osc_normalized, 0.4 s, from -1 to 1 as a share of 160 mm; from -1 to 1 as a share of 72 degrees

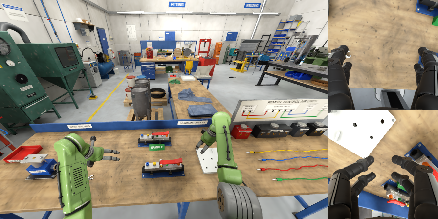R 562 -268 159, 15 13 -98, -64 76 1, 32, tips 19 -24 147, 18 24 147, -18 24 146, -18 -24 146. L 516 313 158, 38 -9 -92, 11 -98 15, 126, tips 18 74 147, 18 -74 147, -18 -74 147, -18 74 147. Base. Camera 123 -5 732, 84 -5 -54, -6 -100 0

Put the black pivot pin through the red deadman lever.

[0.099, -0.602, -0.127, 0.049, -0.101, -0.292, 0.49, 0.000, 0.000, 0.000, 0.000, 0.000, 0.000, 0.000, 0.000, 0.000, 0.000, 0.000, 0.000, -0.001, -0.002, 0.001, 0.000, 0.000, 0.000, -1.00, 0.000, 0.000, 0.000, 0.000, 0.000, 0.000, 0.000, 0.000, 0.000, 0.000, 0.000, 0.000, 0.000, 0.000, 0.000]
